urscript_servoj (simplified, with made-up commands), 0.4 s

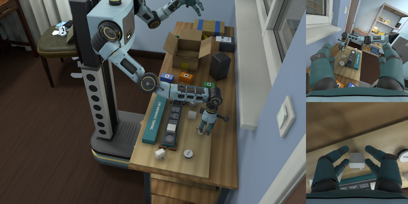R joints 51 18 -31 43 34 -88 114, 591 -291 69, -2 -1 -100, -30 -95 1, 36, tips 19 -26 131, 19 26 131, -19 28 131, -19 -28 131. L joints 15 38 24 108 -54 95 -118, 408 252 457, 12 -99 -7, -94 -13 33, 112, tips 19 66 131, 19 -66 131, -19 -66 131, -19 66 131. Torso joints 691. Base. Camera 500 -1156 1045, -16 71 -69, 98 22 0
right: servoj([0.8836, 0.3169, -0.5393, 0.7575, 0.5996, -1.5315, 1.9817])
right: rq_move(173)
right: set_thumb([0.019, -0.026, 0.131])
right: set_index([0.019, 0.026, 0.131])
right: set_middle([-0.019, 0.028, 0.131])
right: set_ring([-0.019, -0.028, 0.131])
left: servoj([0.2546, 0.6590, 0.4228, 1.8821, -0.9455, 1.6544, -2.0587])
left: rq_move(0)
left: set_thumb([0.019, 0.066, 0.131])
left: set_index([0.019, -0.066, 0.131])
left: set_middle([-0.019, -0.066, 0.131])
left: set_ring([-0.019, 0.066, 0.131])
set_torso([0.691])
set_base([0.000, 0.000, 0.0000])

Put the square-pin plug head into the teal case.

right: servoj([0.9104, 0.3871, -0.5567, 0.9380, 0.6642, -1.6925, 2.0449])
right: rq_move(172)
right: set_index([0.019, 0.027, 0.131])
right: set_middle([-0.019, 0.024, 0.131])
right: set_ring([-0.019, -0.024, 0.131])
left: servoj([0.2558, 0.6595, 0.4222, 1.8812, -0.9455, 1.6542, -2.0583])
set_base([0.000, 0.000, 0.0001])
